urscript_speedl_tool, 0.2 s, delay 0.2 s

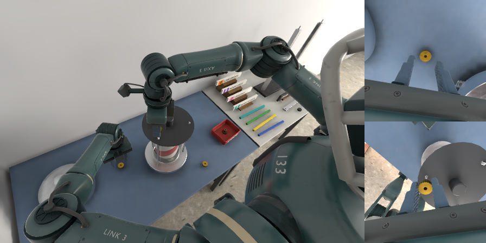R -27 445 327, 0 100 0, -6 0 100, 25. L -184 712 343, 0 100 0, 82 0 57, 40. Base. Camera 766, 9 77 63, 99 -11 0

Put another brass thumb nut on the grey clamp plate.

speedl(in_tool([0.000, 0.000, 0.000, 0.00, 0.00, 0.00]), a=5) # right
rq_move(209) # right
speedl(in_tool([0.001, -0.002, 0.004, 0.00, 0.00, 0.00]), a=5) # left
rq_move(162) # left
set_base([0.000, 0.000, 0.00])
